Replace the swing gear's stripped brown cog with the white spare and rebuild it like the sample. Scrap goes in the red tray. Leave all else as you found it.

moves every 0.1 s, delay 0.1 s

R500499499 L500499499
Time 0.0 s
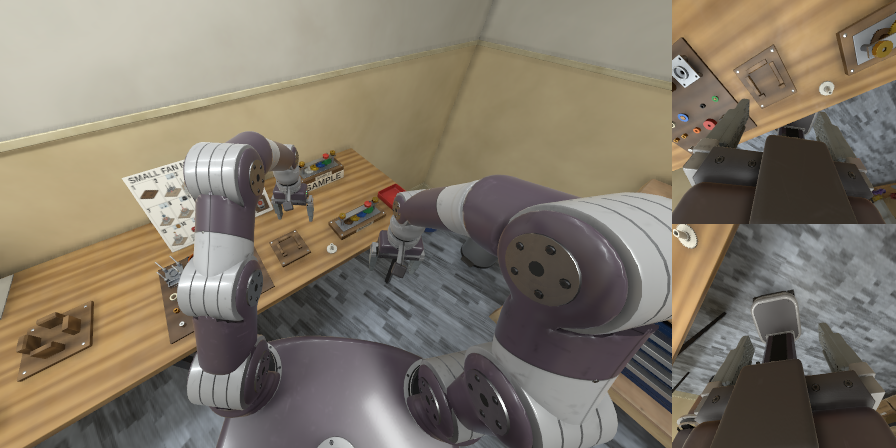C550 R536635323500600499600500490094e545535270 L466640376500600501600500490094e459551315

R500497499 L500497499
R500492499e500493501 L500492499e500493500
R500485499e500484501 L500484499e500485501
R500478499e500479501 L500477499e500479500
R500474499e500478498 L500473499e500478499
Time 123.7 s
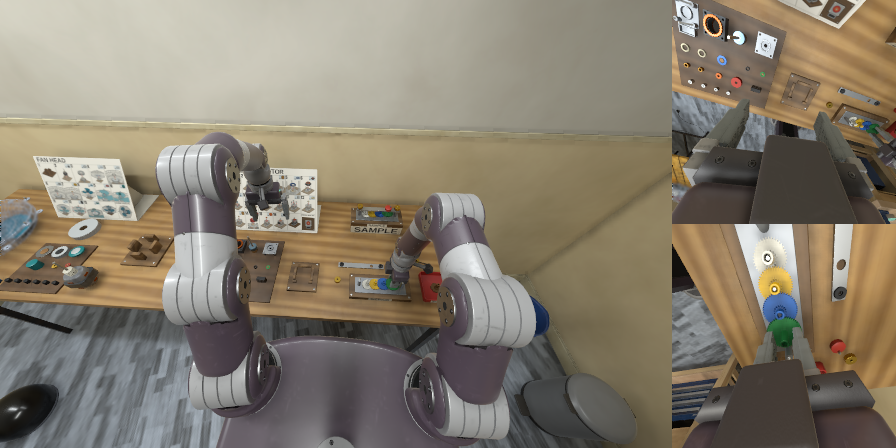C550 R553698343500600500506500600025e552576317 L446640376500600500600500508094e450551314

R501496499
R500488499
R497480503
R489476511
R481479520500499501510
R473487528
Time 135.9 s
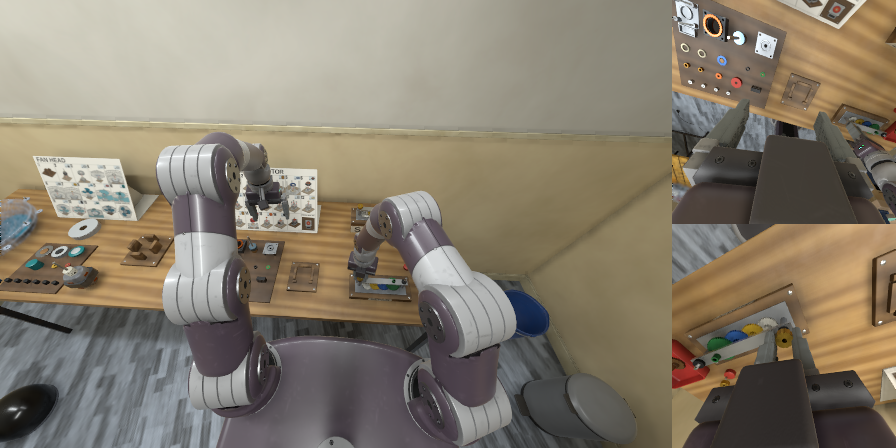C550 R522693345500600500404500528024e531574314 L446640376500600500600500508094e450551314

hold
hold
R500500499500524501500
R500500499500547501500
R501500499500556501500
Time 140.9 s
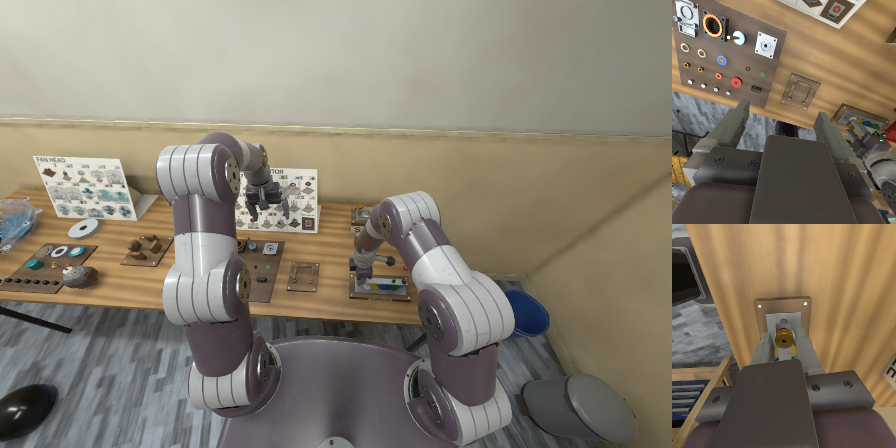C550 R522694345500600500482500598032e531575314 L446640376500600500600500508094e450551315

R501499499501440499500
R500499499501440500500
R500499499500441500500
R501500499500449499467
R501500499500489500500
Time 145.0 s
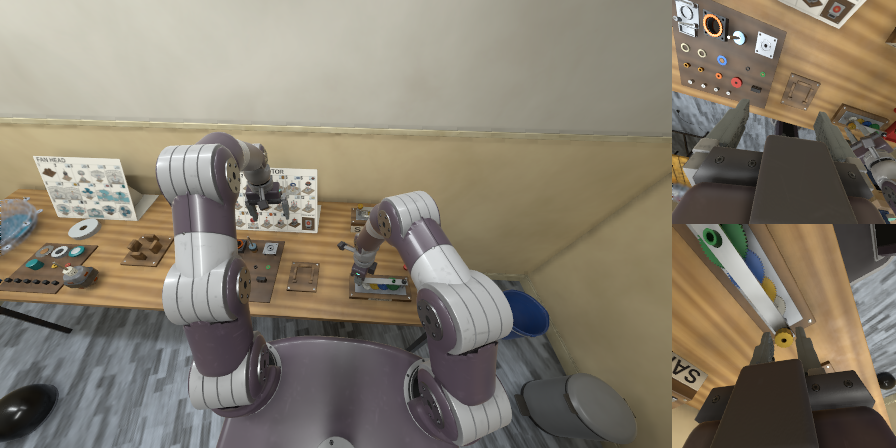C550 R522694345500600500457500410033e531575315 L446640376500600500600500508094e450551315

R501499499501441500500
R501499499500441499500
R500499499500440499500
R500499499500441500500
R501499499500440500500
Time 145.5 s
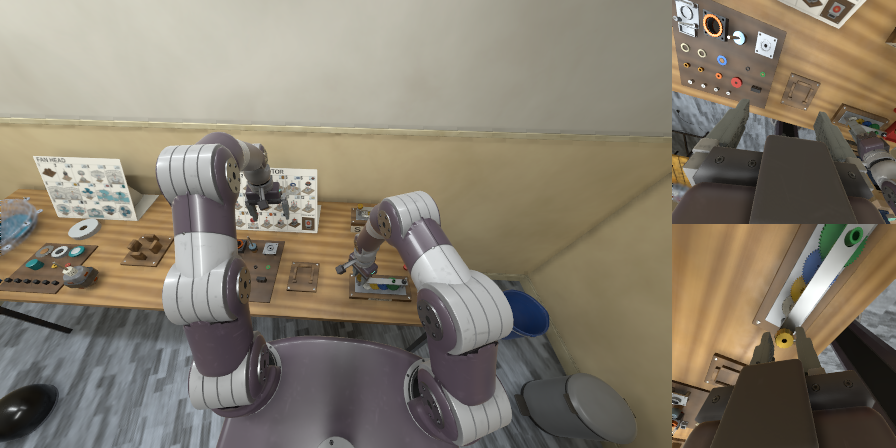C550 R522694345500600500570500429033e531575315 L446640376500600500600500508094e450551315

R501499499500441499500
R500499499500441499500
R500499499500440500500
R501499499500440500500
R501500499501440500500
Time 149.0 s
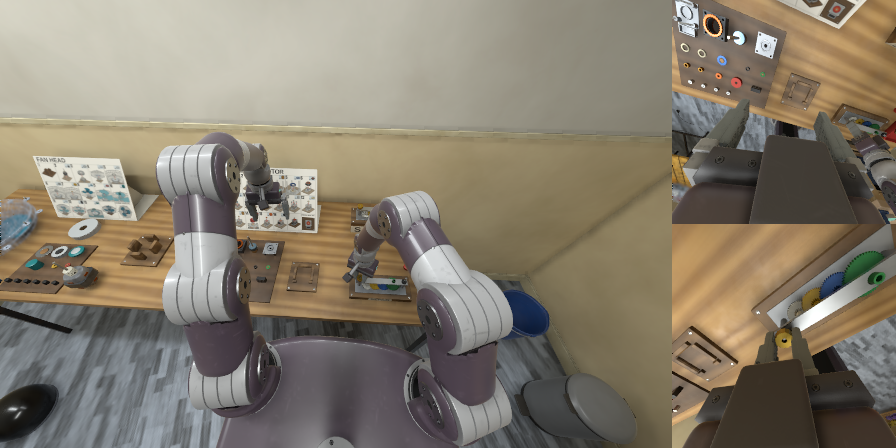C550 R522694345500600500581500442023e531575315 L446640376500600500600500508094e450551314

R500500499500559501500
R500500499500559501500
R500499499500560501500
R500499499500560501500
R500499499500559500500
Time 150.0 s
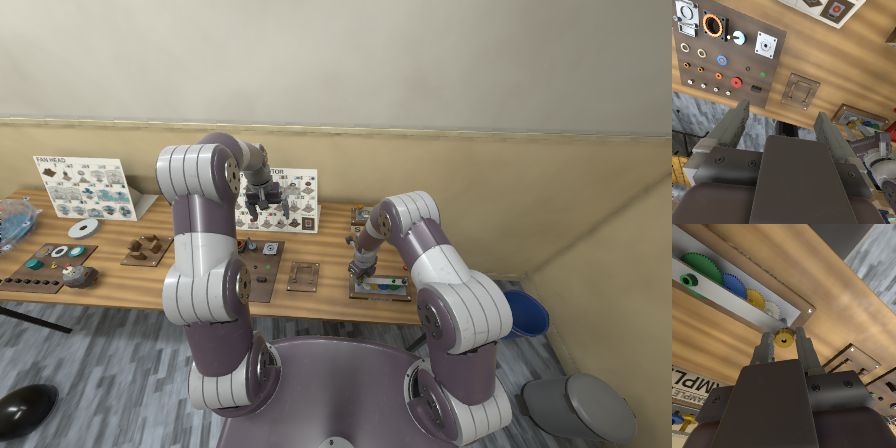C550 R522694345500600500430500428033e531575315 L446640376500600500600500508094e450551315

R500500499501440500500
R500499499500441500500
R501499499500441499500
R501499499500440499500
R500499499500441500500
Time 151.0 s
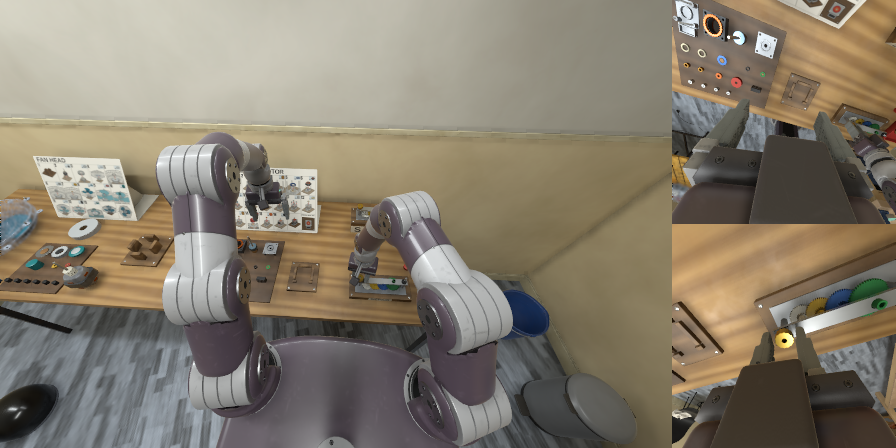C550 R522695345500600500599500487033e531575315 L446640376500600500600500508094e450551315

R500499499500441499500
R500499499500441499500
R501499499500440500500
R501499499500441500500
R501499499501441500500
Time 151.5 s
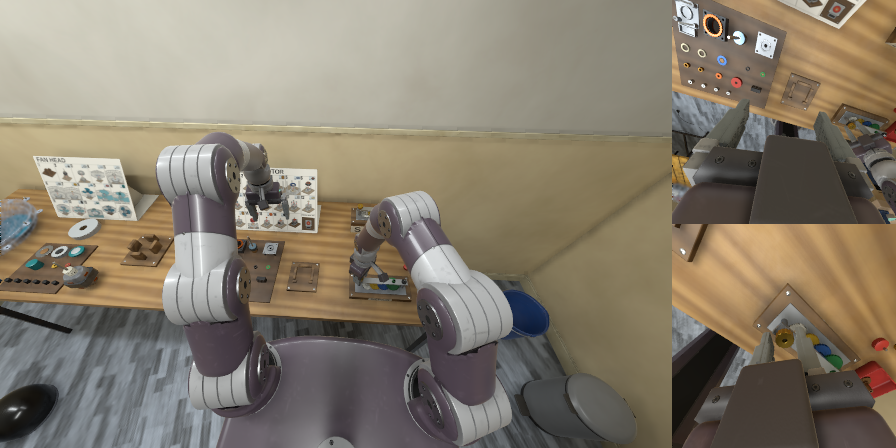C550 R522695345500600500556500583033e531575315 L446640376500600500600500508094e450551315

R501499499501440499500
R500499499501441499500
R500500499500441499500
R501500499500440500500
R501499499500441500500
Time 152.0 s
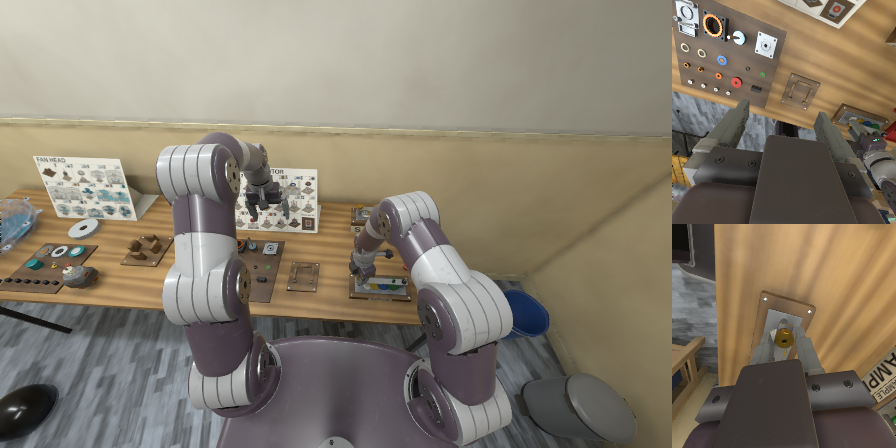C550 R522695345500600500451500587033e531575315 L446640376500600500600500508094e450551315

R501499499501441500500
R500499499501441499500
R500499499501444499500
R500499499500465500500
R501499499500488500500
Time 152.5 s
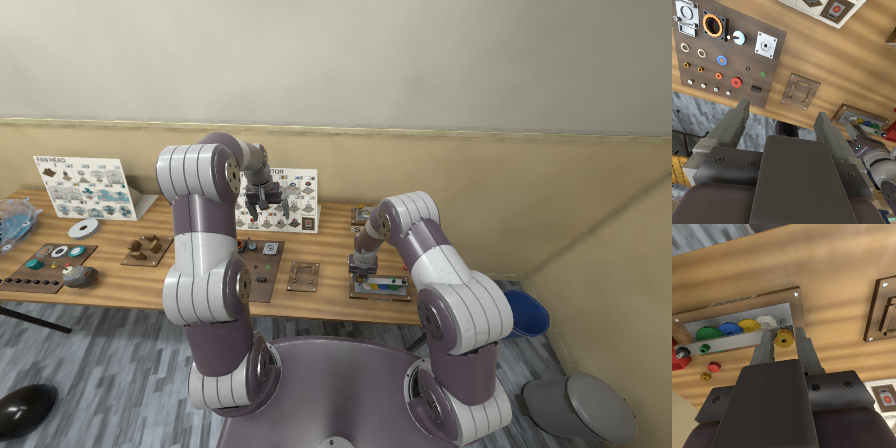C550 R522695345500600501400500502033e531575315 L446640376500600500600500508094e450551315

R501499499500498500500
hold
hold
R500500499500525500467
R500500499500550501500
R501499499500559501500
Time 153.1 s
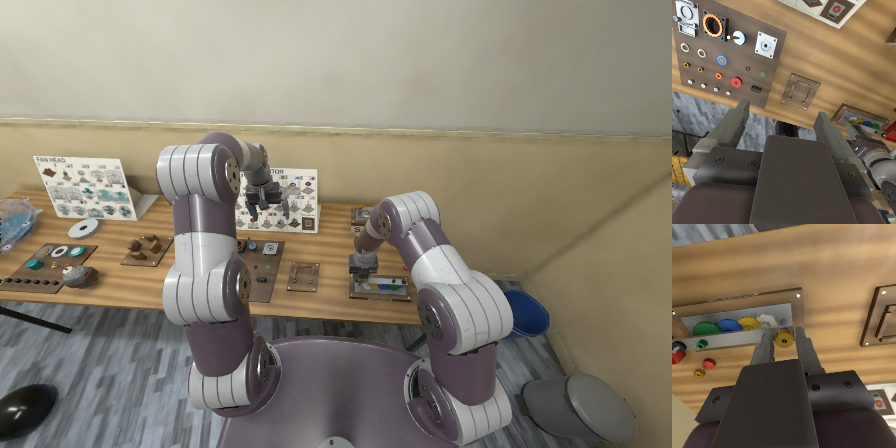C550 R522695345500600500401500511028e531575315 L446640376500600500600500508094e450551315

R501499499500559501500
R501499499500560501500
R501499499500560500500
R501499499500559500500
R501499499500560501500
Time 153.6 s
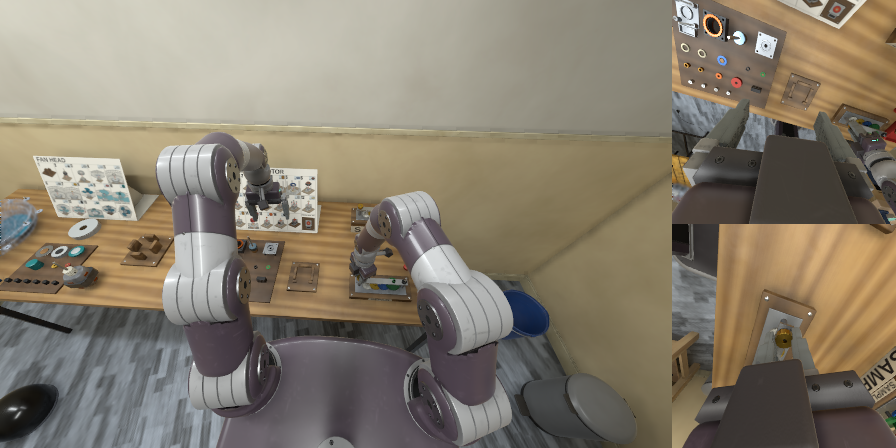C550 R522695345500600500465500594024e531575315 L446640376500600500600500508094e450551314

R501499499500560501500
R501499499500559500500
R501499499500559500500
R501499499500560501500
R501499499500560501500
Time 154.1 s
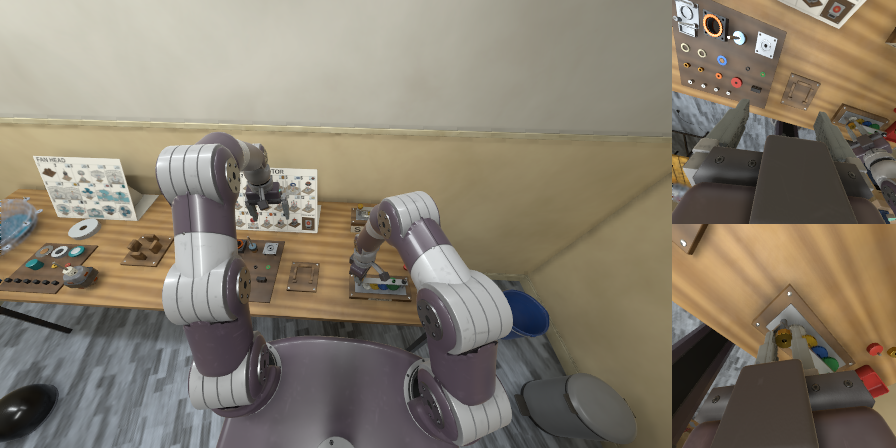C550 R522695345500600500568499573023e531575315 L446640376500600500600500508094e450551314

R500499499500559501500
R500499499500559501500
R500499499500560502500
R500499499500560502500
R500499499500560501500
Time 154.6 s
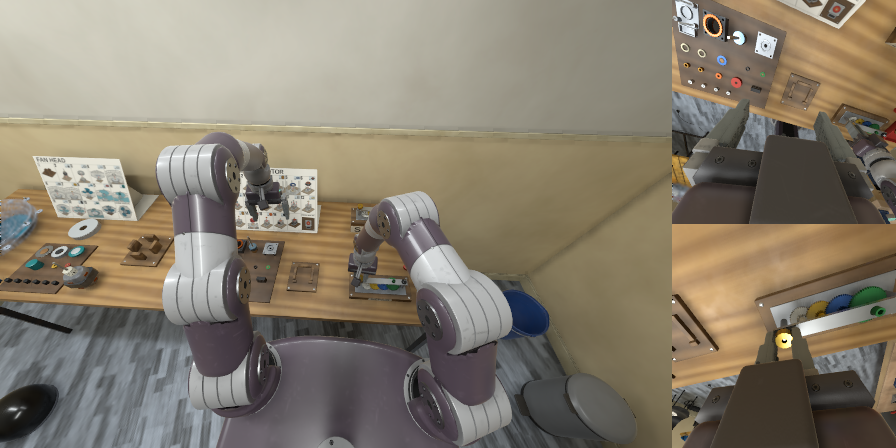C550 R522695345500600500596500472023e531575315 L446640376500600500600500508094e450551314

R500499499500559501500
R500499499500559501500
R500499499500559501500
R500499499500560501500
R500499499500560501500
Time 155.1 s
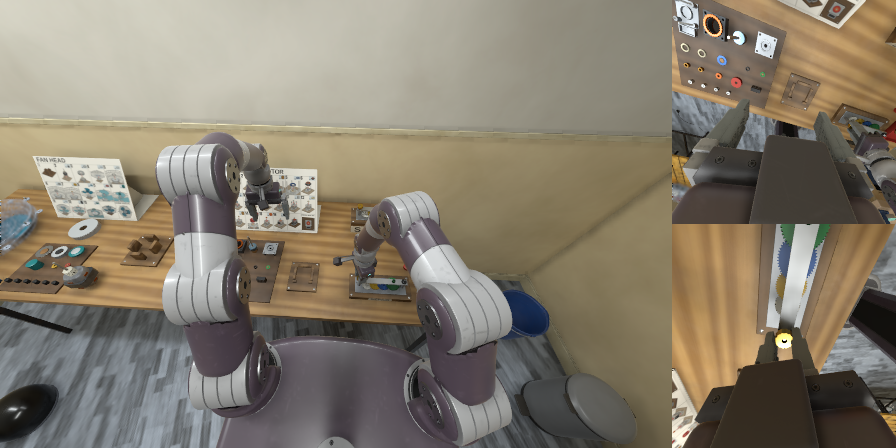C550 R522695345500600500518500402023e531575315 L446640376500600500600500508094e450551314

R500499499500560501500
R500499499500560501500
R500499499500552501510
R500499499500510500500
R501499499500466500500
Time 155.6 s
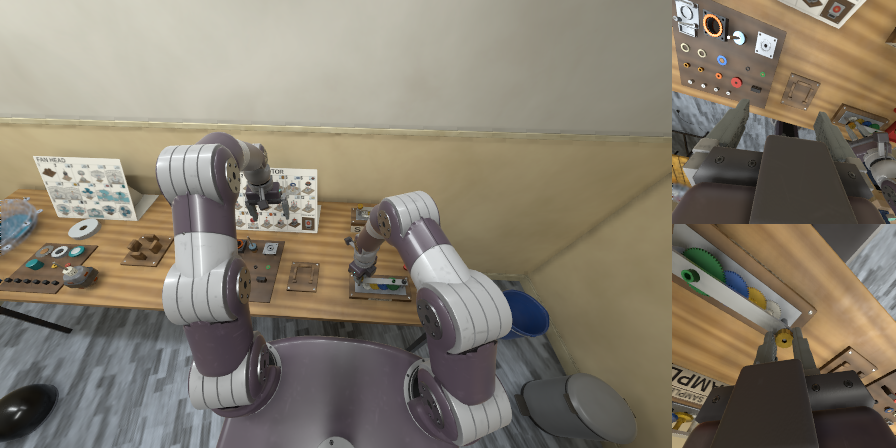C550 R522695345500600500422500437033e531575315 L446640376500600500600500508094e450551315

R501499499500444500500
R500500499500440500500
R500500499501440500500
R501499499501440500500
R501499499500440499500
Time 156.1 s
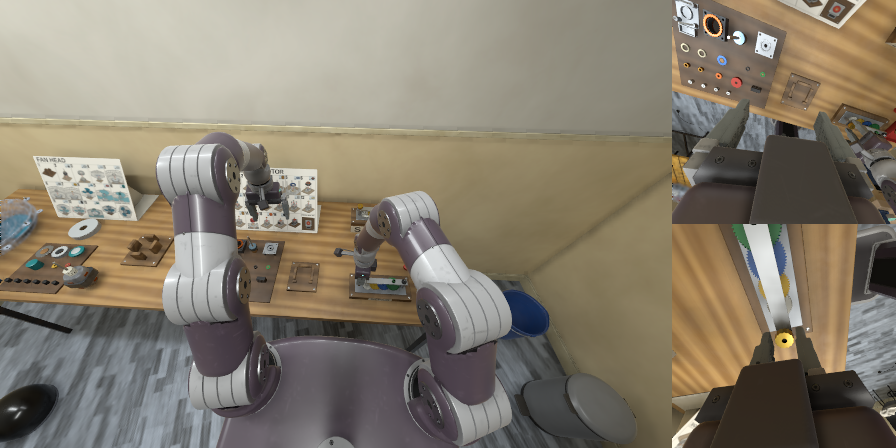C550 R522695345500600500489500401033e531575315 L446640376500600500600500508094e450551315

R500499499500440499500
R500499499500440500500
R501499499500441500500
R501499499500441499500
R500499499501441499500
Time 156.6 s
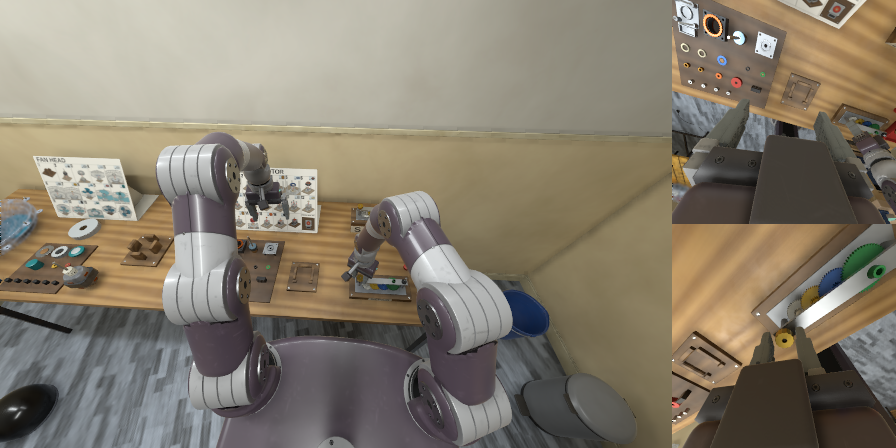C550 R522695345500600500590500456033e531575315 L446640376500600500600500508094e450551315

R500499499500440500500
R501499499500440500500
R501500499500441500500
R501500499501441499500
R500499499501440499500
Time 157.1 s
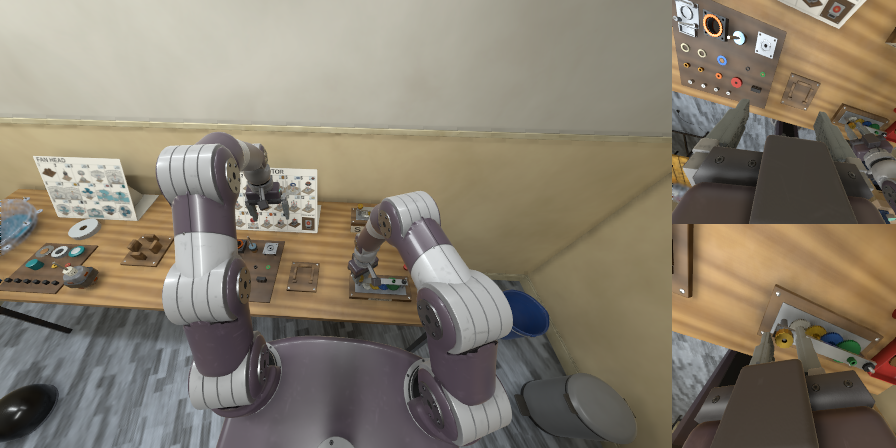C550 R522695345499600500580500560033e531575315 L446640376500600500600500508094e450551315

R500499499500440499500
R500499499500440500500
R501499499500440500500
R501499499501440499500
R501499499501445499500
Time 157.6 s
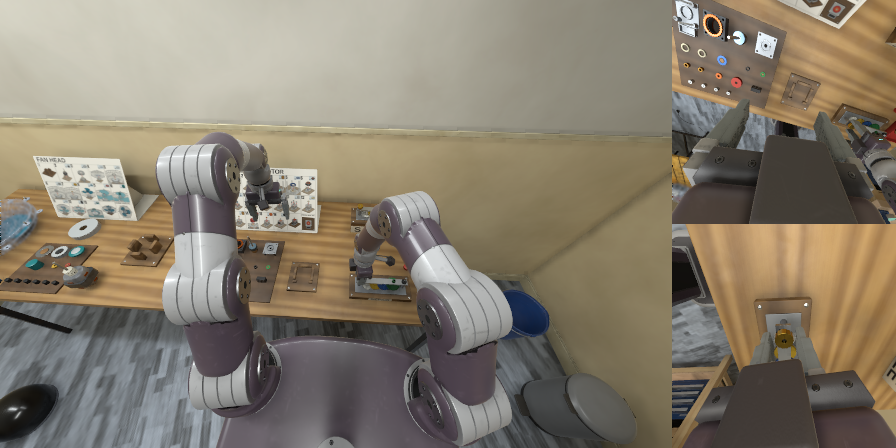C550 R522695345500600500481500598033e531575315 L446640376500600500600500508094e450551315

R500499499500466500500
R500499499500487500500
hold
hold
R501500499500525501467
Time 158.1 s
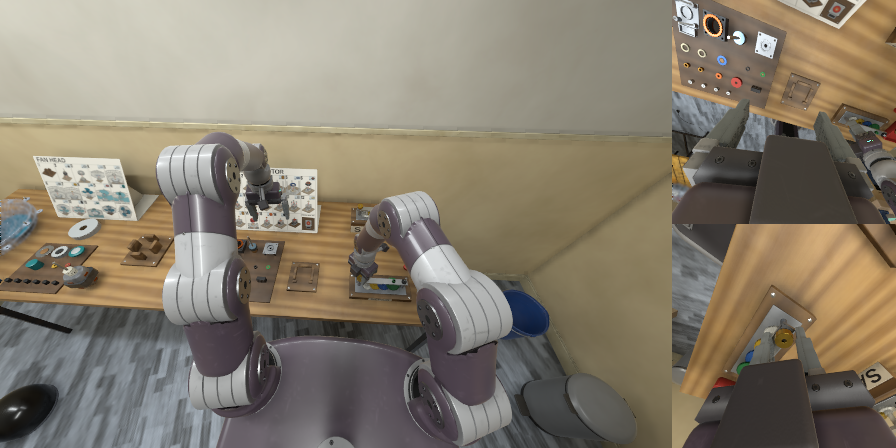C550 R522695345500600500434500575033e531575315 L446640376500600500600500508094e450551314

R501500499500549501500
R501499499500559500500
R501499499500560500500
R501499499500560501500
R501499499500560501500
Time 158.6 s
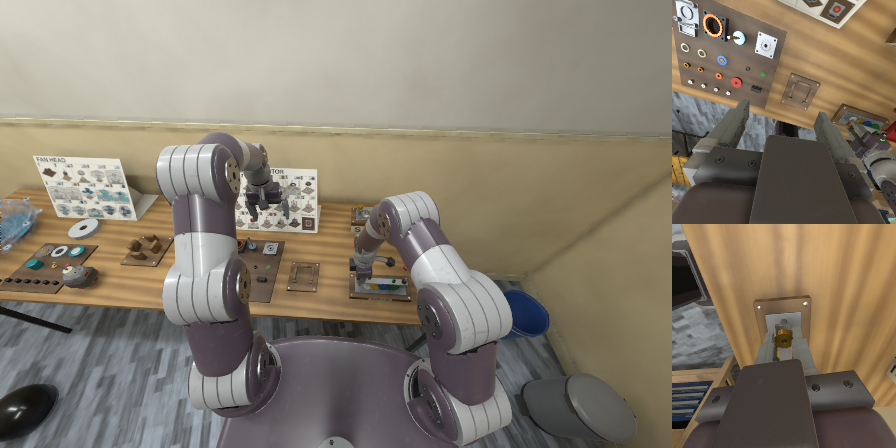C550 R522695345500600500507500600024e531575315 L446640376500600500600500508094e450551314

R501499499500560501500
R501499499499560501500
R501499499499560501500
R501499499500559501500
R501499499500559501500
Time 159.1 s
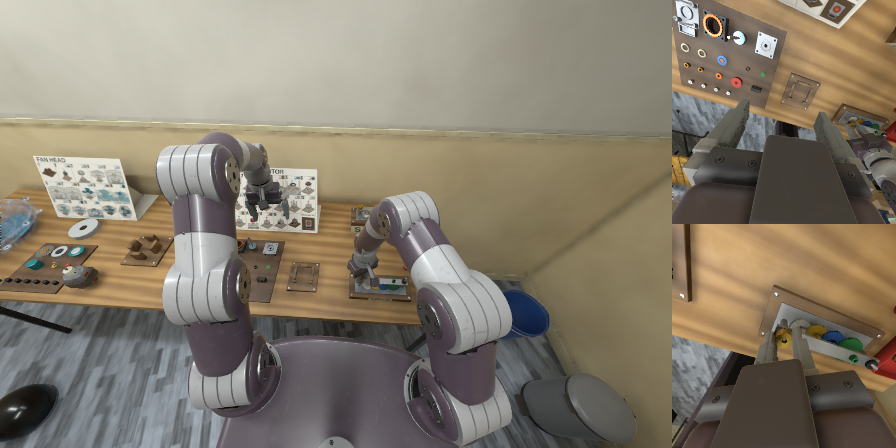C550 R522695345500600500593500537024e531575315 L446640376500600500600500508094e450551314

R501499499500560501500
R500499499500560501500
R500499499500557501500
R500499499500545501500
R500499499501532501500
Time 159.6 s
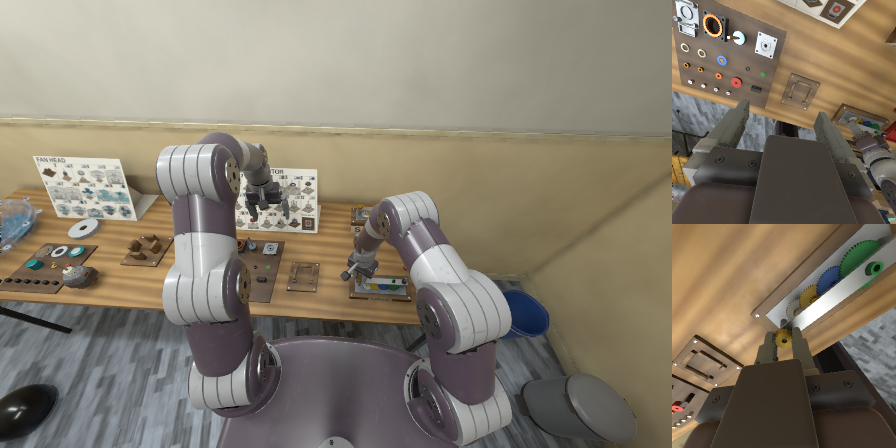C550 R522695345501600500576499435024e531575315 L446640376500600500600500508094e450551314

R500499499501526501500
R500499499501524501500
R500499499501524501500
R500499499501523500500
R500499499500493500500
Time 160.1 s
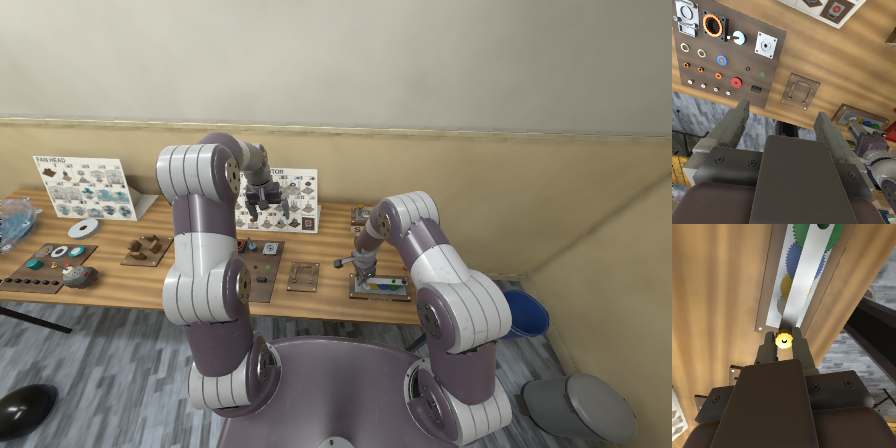C550 R522695345500600500539500408024e531575315 L446640376500600500600500508094e450551314

hold
R501499499
hold
hold
R501499499500500500512
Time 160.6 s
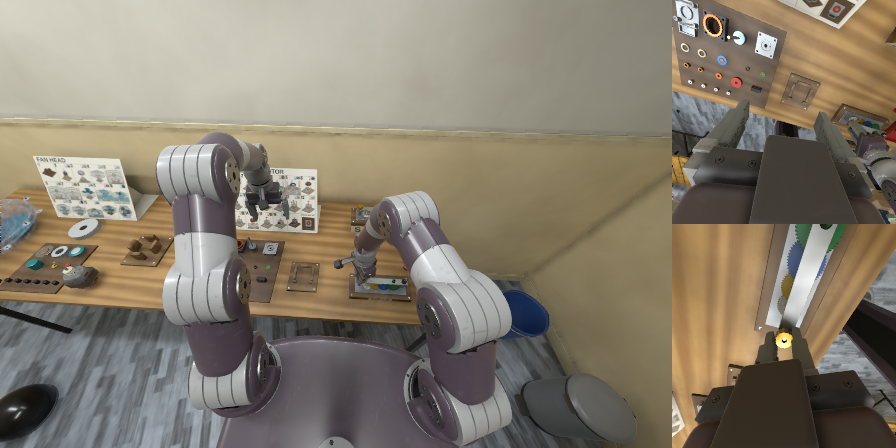C550 R522695345500600500541500409023e531575315 L446640376500600500600500508094e450551315

hold
hold
hold
R500495499500499500500
R500485499500498500500
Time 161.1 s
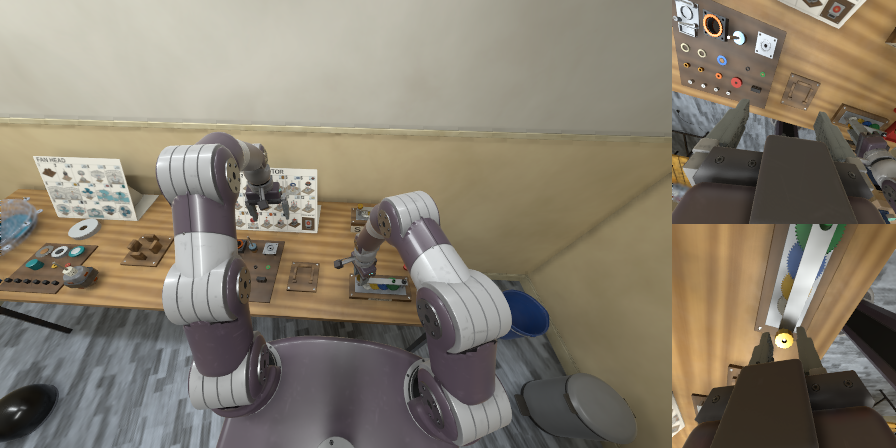C550 R522695345500600499541500409035e531575315 L446640376500600500600500508094e450551315

R507480502500490500500
R519482507500473500500
R532489513500460500500
R541495518500457500500
R546500521501456499503
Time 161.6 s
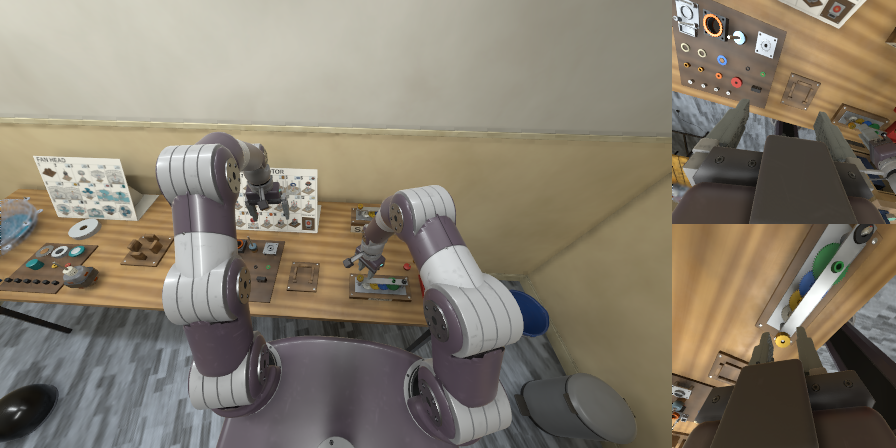C550 R529687348500600500570500429035e537570314 L446640376500600500600500508094e450551315

R547503521501455499500
R547505520500455499500
R547506520500456499500
R547508520501456499500
R547510520501456499500
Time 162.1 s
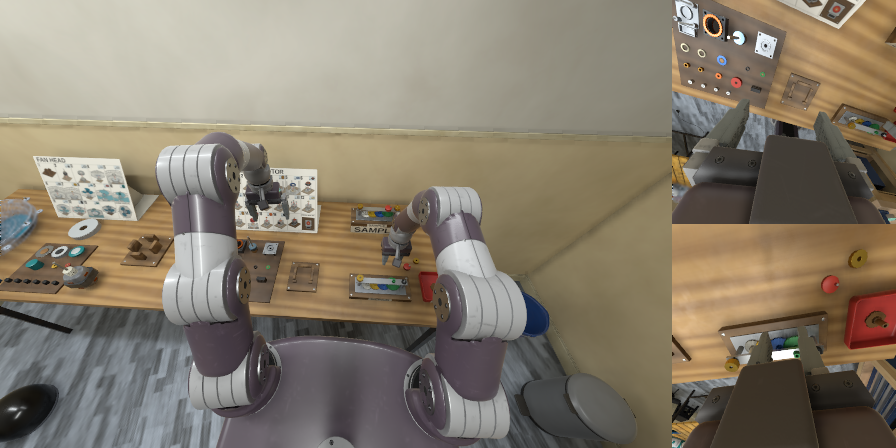C550 R554689360499600499600501503038e552575319 L446640376500600501600500508094e450551314

R546513520501455499500
R545515520501456499500
R544518519501455499500
R540522517501456499500
R532524514501458499500
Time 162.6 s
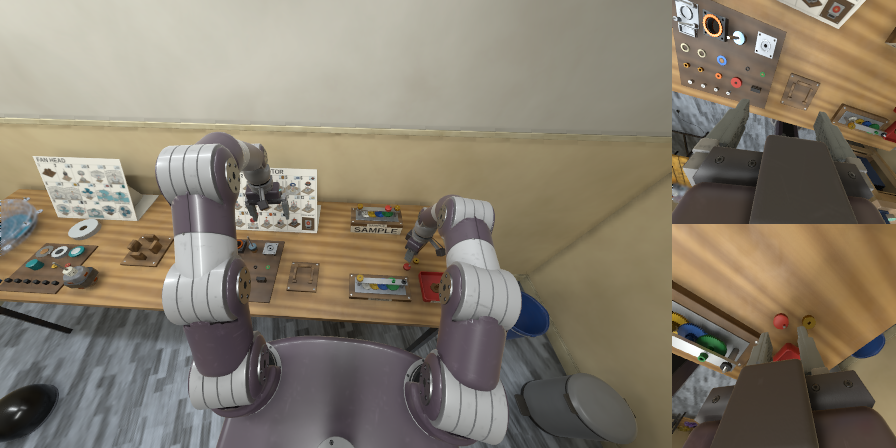C550 R577697370499600499565501576038e566588324 L446640376500600501600500508094e450551314

R519523508501462498500
R508517503501471498500
R502507501501486499500
R499501499501496500500
hold
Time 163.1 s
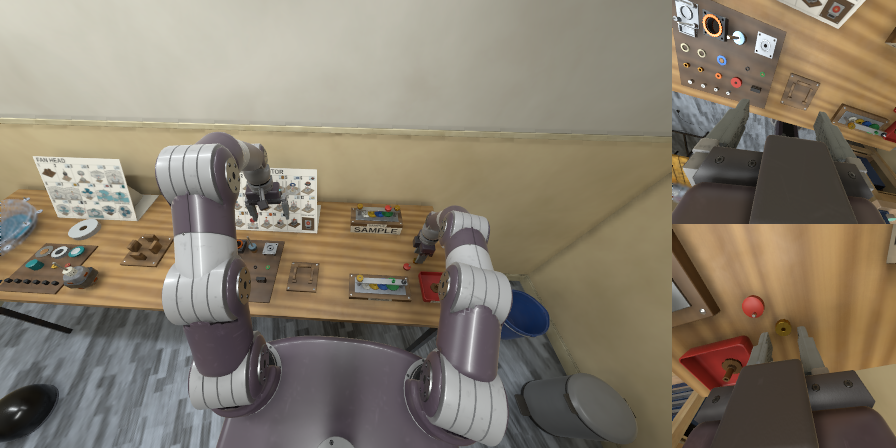C550 R587706375500600499514501599038e571601327 L445640376500600500600500508094e450551314

hold
R500509499
R500518499500501500500
R499518499
R499511499
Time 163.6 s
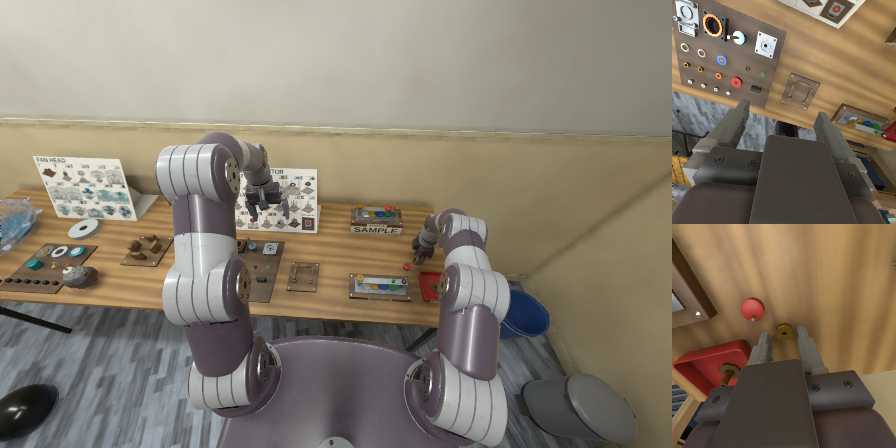C550 R587710375500600500514500599038e572604327 L446640376500600500600500508094e450551314

R499504499
R500500499
R500499499
R500499499501500499462
hold
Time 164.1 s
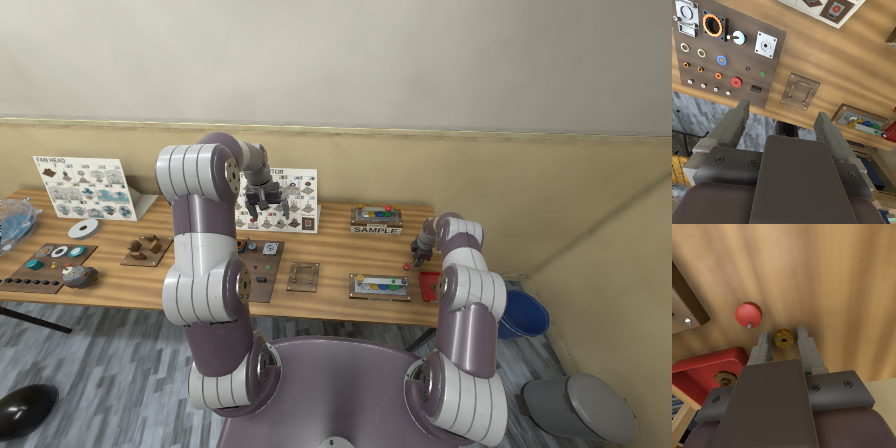C550 R587714375500600500514500599038e572607327 L446640376500600500600500508094e450551314

R500499499500500500500
hold
hold
hold
R498486497500492500500
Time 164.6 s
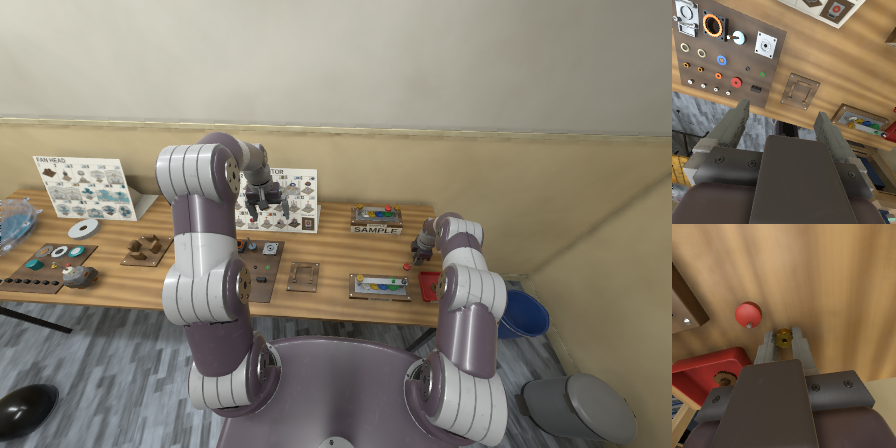C550 R587714374500600500514500599024e571607327 L446640376500600500600500508094e450551314

R495473493500484500500
R488464484500478500500
R482461474499475500500
R476462467499474500500
R473468462499473500500
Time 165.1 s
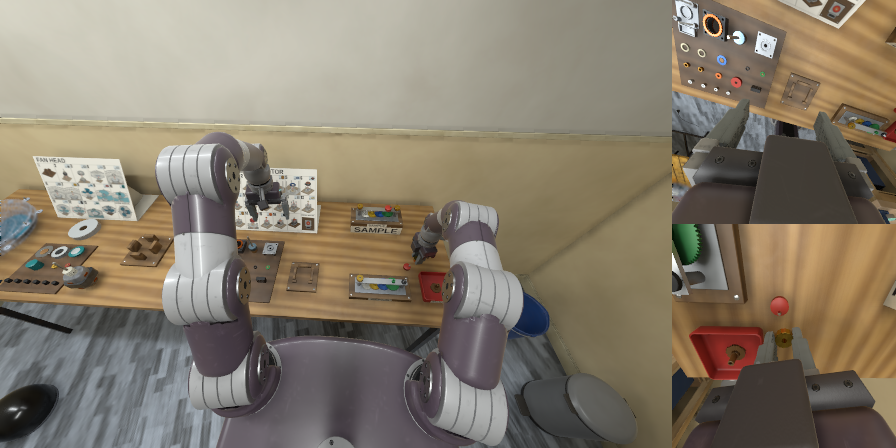C550 R581698367501600501479499598024e569590324 L445640376500600500600500508094e450551314

R471474459499473500500
R470479459499473500500
R471485460499473500500
R475494464499474500500
R485507477499482501500
